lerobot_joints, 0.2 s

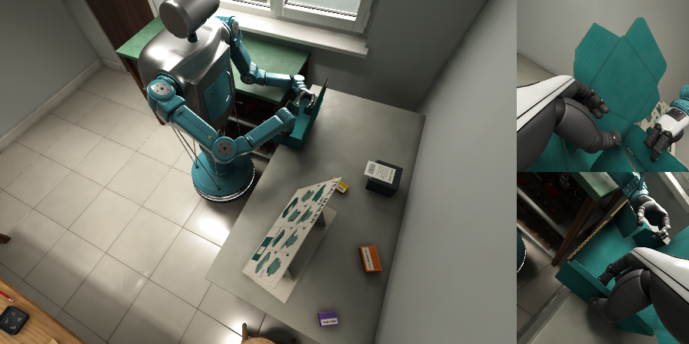R joints 71 14 -75 82 74 -71 -30, 475 12 823, 1 -21 -98, -3 98 -21, 0, tips 17 34 123, 22 52 122, 7 45 67. L joints 14 13 17 75 109 -73 -22, 485 216 852, 2 -100 -5, -97 -1 -25, 35, tips 18 -24 124, 21 -74 125, 6 -74 125. Torso joints 271. Base. Camera 744 -709 1805, -27 44 -86, 90 44 -6
{"right_j1.pos": 70.6, "right_j2.pos": 14.0, "right_j3.pos": -74.8, "right_j4.pos": 81.7, "right_j5.pos": 73.7, "right_j6.pos": -70.9, "right_j7.pos": -30.1, "right_grip.pos": 0, "right_thumb_x.pos": 17.4, "right_thumb_y.pos": 33.7, "right_thumb_z.pos": 122.6, "right_index_x.pos": 22.2, "right_index_y.pos": 51.7, "right_index_z.pos": 121.8, "right_middle_x.pos": 6.7, "right_middle_y.pos": 45.2, "right_middle_z.pos": 67.1, "left_j1.pos": 13.6, "left_j2.pos": 12.8, "left_j3.pos": 16.7, "left_j4.pos": 75.5, "left_j5.pos": 109.4, "left_j6.pos": -72.8, "left_j7.pos": -21.9, "left_grip.pos": 36, "left_thumb_x.pos": 17.6, "left_thumb_y.pos": -24.1, "left_thumb_z.pos": 124.0, "left_index_x.pos": 20.8, "left_index_y.pos": -73.7, "left_index_z.pos": 125.0, "left_middle_x.pos": 5.7, "left_middle_y.pos": -74.0, "left_middle_z.pos": 124.9, "t1.pos": 271.2, "forward.pos": 0.0, "left.pos": 0.0, "turn_left.pos": 0.0}

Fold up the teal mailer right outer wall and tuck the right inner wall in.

{"right_j1.pos": 70.4, "right_j2.pos": 13.8, "right_j3.pos": -75.1, "right_j4.pos": 81.0, "right_j5.pos": 74.0, "right_j6.pos": -71.0, "right_j7.pos": -31.0, "right_grip.pos": 0, "right_thumb_x.pos": 18.8, "right_thumb_y.pos": 59.5, "right_thumb_z.pos": 112.0, "right_index_x.pos": 20.0, "right_index_y.pos": 37.3, "right_index_z.pos": 114.8, "right_middle_x.pos": 6.7, "right_middle_y.pos": 45.1, "right_middle_z.pos": 64.2, "left_j1.pos": 13.7, "left_j2.pos": 12.9, "left_j3.pos": 16.5, "left_j4.pos": 74.7, "left_j5.pos": 109.2, "left_j6.pos": -72.8, "left_j7.pos": -21.7, "left_grip.pos": 39, "left_thumb_x.pos": 15.5, "left_thumb_y.pos": -21.7, "left_thumb_z.pos": 124.0, "left_index_x.pos": 20.8, "left_index_y.pos": -73.3, "left_index_z.pos": 125.0, "left_middle_x.pos": 4.5, "left_middle_y.pos": -73.6, "left_middle_z.pos": 124.8, "t1.pos": 270.6, "forward.pos": 0.0, "left.pos": 0.0, "turn_left.pos": 0.0}
